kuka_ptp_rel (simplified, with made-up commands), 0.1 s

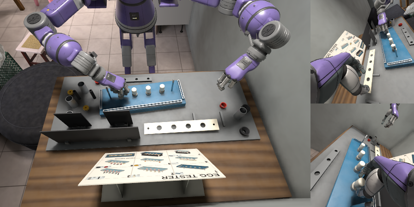R joints 107 44 -85 95 101 -57 -34, 519 -81 102, 0 -1 -100, 20 98 -1, 30, tips 15 24 125, 24 69 126, 6 69 126, -10 40 66. L joints 125 56 -85 54 119 -81 -60, 592 376 234, 0 0 -100, -52 85 0, 34, tips 15 -22 125, 23 -72 126, 6 -71 125, -10 -40 66. Torso joints 410. Base. Camera 989 58 797, -49 4 -87, 6 100 1

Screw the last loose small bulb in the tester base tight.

R: PTP_REL {A1 0.81, A2 -3.80, A3 -0.23, A4 -6.62, A5 4.82, A6 -7.31, A7 -12.92}
L: GRIP(33.7)
